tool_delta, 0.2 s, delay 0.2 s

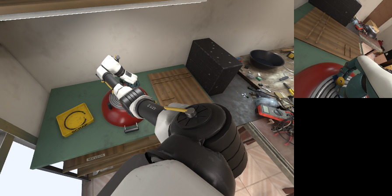R -98 600 582, 0 100 -1, 100 0 -2, 18, tips 16 29 124, 24 62 126, 6 63 126, -10 43 56, -22 41 51. Base. Head -51 51. Camera 732, 0 78 63, 100 0 0

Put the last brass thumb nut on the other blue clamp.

R500500495500500416508t500496500i500504499m500504499r500499501l501499501 B500500500
